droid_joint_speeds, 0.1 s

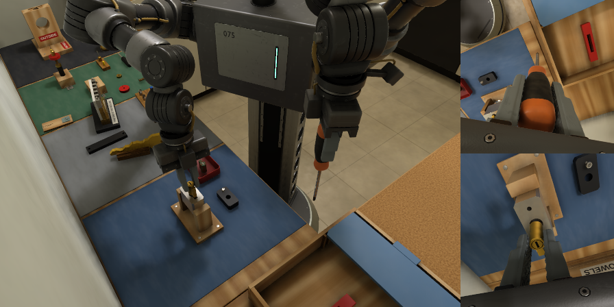R joints 116 2 -103 93 -68 19 128, 517 24 1055, 10 14 -98, -82 57 0, 16. L joints 156 26 -138 98 -75 54 82, 470 302 1250, 0 0 -100, 89 46 0, 29. Torso joints 719. Base. Camera 920 370 1689, -60 -35 -72, -46 89 -4

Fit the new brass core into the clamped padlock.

[0.00, 0.00, 0.00, 0.00, 0.00, 0.00, 0.00, 1.00, 0.00, 0.00, 0.00, 0.00, 0.00, 0.00, 0.00, 1.00, 0.000, 0.000, 0.000, 0.00]
